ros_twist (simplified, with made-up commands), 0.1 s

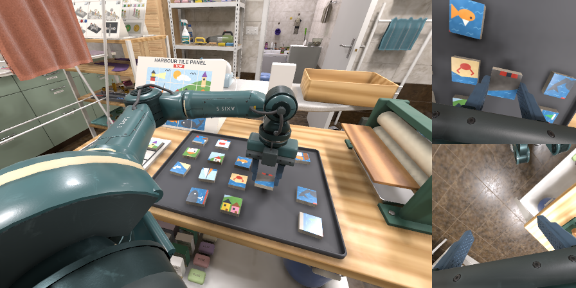R 380 -338 1097, 0 0 -100, 0 100 0, 110. L 423 245 848, 0 -1 -100, 48 -88 1, 47. Base. Head 49 34. Camera 88 66 1196, 55 62 -56, 75 -66 0

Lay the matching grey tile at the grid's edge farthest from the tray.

right_twist: {linear: {x: 0.000, y: 0.000, z: 0.000}, angular: {x: 0.00, y: 0.00, z: 0.00}}
right_gripper: {position: 0.110}
left_twist: {linear: {x: -0.149, y: 0.241, z: 0.043}, angular: {x: 0.01, y: -0.02, z: 0.09}}
left_gripper: {position: 0.035}
cmd_vel: {linear: {x: 0.000, y: 0.000}, angular: {z: 0.00}}
head: {pan: 0.00, tilt: 0.00}
